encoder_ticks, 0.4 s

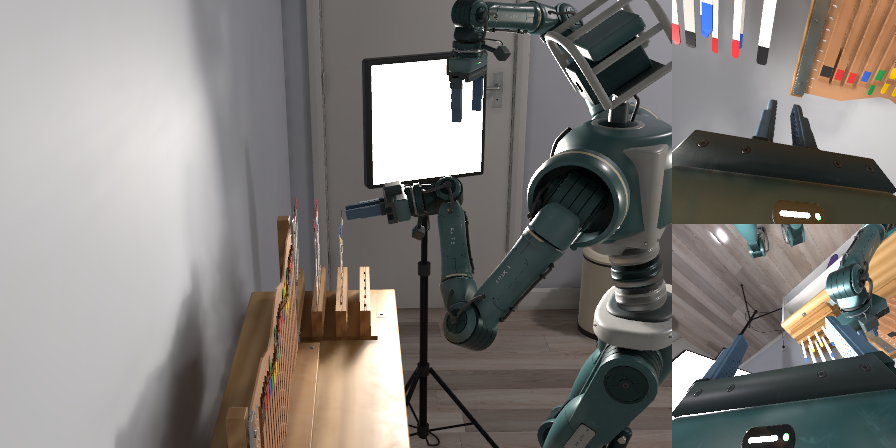R joints 145 12 -103 83 -37 97 -112, 352 -6 427, 0 0 -100, 0 100 0, 110. L joints 30 20 -35 127 -36 -96 47, 517 232 244, 86 47 -17, -48 88 0, 21. Torso joints 432. Base. Camera -302 1728 849, 47 -81 -35, -87 -49 -3
3694,2187,875,2995,1623,3156,776,110,2387,2276,1653,3496,1640,958,2583,21,432,0,0,2048

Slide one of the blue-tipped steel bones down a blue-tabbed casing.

3694,2187,874,2996,1622,3155,777,110,2384,2173,1537,3330,1522,996,2695,21,432,0,0,2048
